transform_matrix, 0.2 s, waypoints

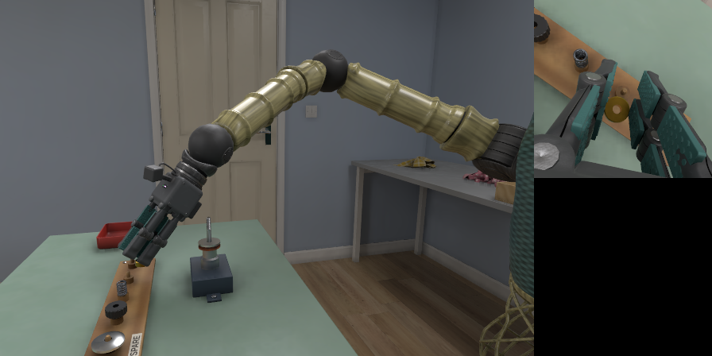R 991 -160 71, 62 20 -76, 32 -95 1, 25. Camera 931 462 313, -28 -94 -19, -96 28 0
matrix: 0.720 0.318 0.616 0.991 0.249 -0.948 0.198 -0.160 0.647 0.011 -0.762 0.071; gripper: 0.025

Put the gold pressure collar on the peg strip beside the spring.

matrix: 0.719 0.331 0.611 0.990 0.260 -0.944 0.205 -0.159 0.645 0.012 -0.764 0.066; gripper: 0.019
